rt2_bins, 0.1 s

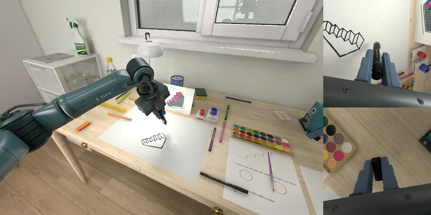R 495 -578 54, 32 24 -92, 53 -85 -4, 16. L 544 4 115, 31 -26 -92, 59 -70 40, 15. Base. Camera 118 0 441, 82 0 -57, 0 -100 0

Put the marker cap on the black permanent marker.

0 124 141 137 139 131 112 255 120 122 137 133 116 113 254 128 128 128
